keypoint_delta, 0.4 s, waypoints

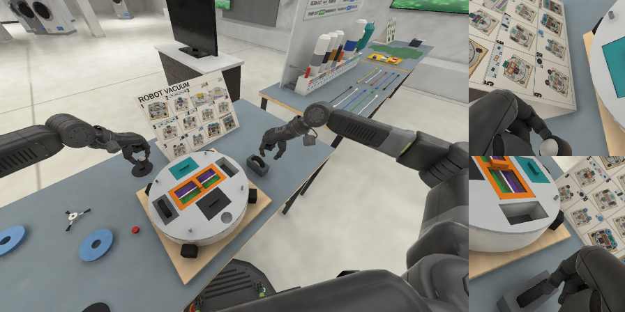R 141 450 405, -1 100 -3, -95 0 30, 19, tips 15 23 124, 15 70 126, 7 44 74, -10 40 66, -22 39 60. L -341 446 382, -3 100 -3, -44 -4 -90, 16, tips 15 -25 124, 15 -67 125, 6 -45 63, -10 -43 55, -22 -42 51. Base. Head -11 46. Camera 1379, 1 75 67, 100 -1 0

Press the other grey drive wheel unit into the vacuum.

R483496505509500520498499486t500500500i500500500m500500500r500500500l501500499 L589473425494499517495500480t502478493i503523492r500501500l500500500 B500500500
